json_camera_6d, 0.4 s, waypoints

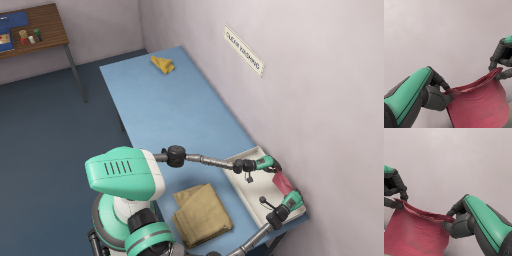R 514 318 1470, 43 -13 89, 61 -69 -40, 0, tips 15 41 123, 17 55 125, 6 45 63, -10 43 56, -22 42 51. L 459 224 1547, 78 45 43, -61 69 39, 0, tips 15 -40 123, 16 -54 124, 7 -45 63, -10 -43 56, -22 -42 51. Base. Camera 2320, 2 -63 -77
{"right": {"position": [0.514, 0.318, 1.470], "rotation": [-0.664, -0.715, 0.219, 0.609, -0.687, -0.396], "gripper": 0.000, "thumb": [0.015, 0.041, 0.123], "index": [0.017, 0.055, 0.125], "middle": [0.006, 0.045, 0.063], "ring": [-0.010, 0.043, 0.056], "little": [-0.022, 0.042, 0.051]}, "left": {"position": [0.459, 0.224, 1.547], "rotation": [0.120, 0.571, -0.812, -0.611, 0.687, 0.393], "gripper": 0.000, "thumb": [0.015, -0.040, 0.123], "index": [0.016, -0.054, 0.124], "middle": [0.007, -0.045, 0.063], "ring": [-0.010, -0.043, 0.056], "little": [-0.022, -0.042, 0.051]}, "base": [0.000, 0.000, 0.000]}

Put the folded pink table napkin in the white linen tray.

{"right": {"position": [0.524, 0.328, 1.484], "rotation": [-0.678, -0.698, 0.232, 0.563, -0.695, -0.447], "gripper": 0.000, "thumb": [0.019, 0.072, 0.107], "index": [0.023, 0.023, 0.107], "middle": [0.006, 0.045, 0.063], "ring": [-0.010, 0.041, 0.056], "little": [-0.021, 0.041, 0.051]}, "left": {"position": [0.468, 0.236, 1.561], "rotation": [0.103, 0.589, -0.802, -0.569, 0.696, 0.438], "gripper": 0.000, "thumb": [0.019, -0.071, 0.107], "index": [0.023, -0.026, 0.109], "middle": [0.007, -0.045, 0.063], "ring": [-0.010, -0.042, 0.057], "little": [-0.022, -0.042, 0.051]}, "base": [0.000, 0.000, 0.000]}
